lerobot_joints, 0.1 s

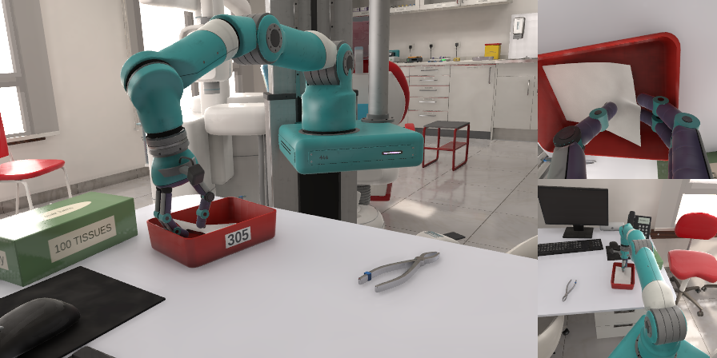R joints 41 73 38 -25 94 -9, 456 -325 45, -8 15 -98, 48 -86 -17, 20, tips 0 -18 122, 10 17 123, -10 17 123. Torso joints 495. Camera 1170 -277 293, -96 11 -25, 12 99 -4
{"j1.pos": 40.9, "j2.pos": 73.2, "j3.pos": 37.7, "j4.pos": -24.6, "j5.pos": 93.9, "j6.pos": -9.3, "grip.pos": 19, "thumb_x.pos": 0.0, "thumb_y.pos": -17.8, "thumb_z.pos": 122.4, "index_x.pos": 9.7, "index_y.pos": 16.6, "index_z.pos": 122.9, "middle_x.pos": -9.7, "middle_y.pos": 16.6, "middle_z.pos": 123.1, "t1.pos": 495.0}

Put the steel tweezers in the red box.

{"j1.pos": 40.9, "j2.pos": 72.9, "j3.pos": 37.8, "j4.pos": -24.8, "j5.pos": 94.3, "j6.pos": -9.4, "grip.pos": 19, "thumb_x.pos": 0.0, "thumb_y.pos": -17.7, "thumb_z.pos": 122.1, "index_x.pos": 9.7, "index_y.pos": 17.5, "index_z.pos": 123.5, "middle_x.pos": -9.7, "middle_y.pos": 17.9, "middle_z.pos": 123.4, "t1.pos": 495.0}
